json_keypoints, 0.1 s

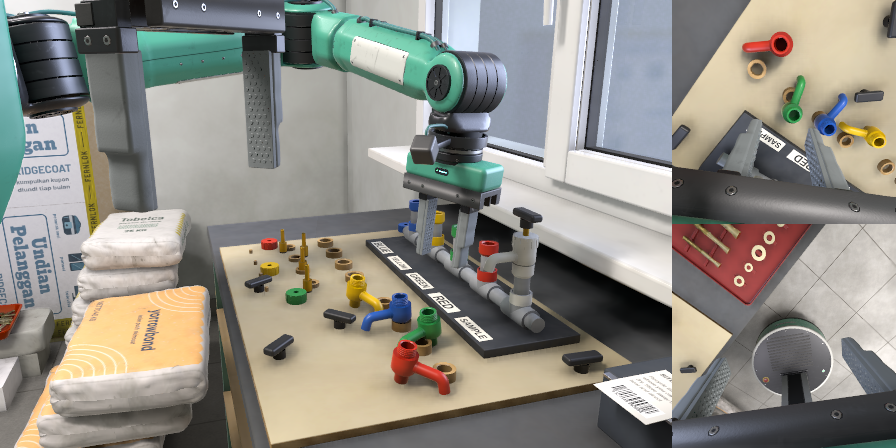R 557 -38 344, 0 0 -100, 0 -100 0, 110. L 593 377 163, -10 1 -100, -94 34 9, 43. Base. Camera 760 -305 403, -40 87 -28, 91 41 -2
{"right": {"points": [557.3, -38.1, 464.0, 557.1, 26.6, 343.8, 557.0, -103.4, 344.1]}, "left": {"points": [604.8, 376.2, 282.2, 563.3, 387.8, 165.8, 622.6, 366.1, 159.8]}, "base": [0.0, 0.0, 0.000]}

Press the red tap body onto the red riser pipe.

{"right": {"points": [557.5, -38.2, 464.1, 557.2, 26.5, 344.0, 557.2, -103.5, 344.2]}, "left": {"points": [601.9, 342.3, 272.7, 566.6, 366.4, 156.1, 609.0, 319.5, 150.9]}, "base": [0.0, -0.1, 0.000]}
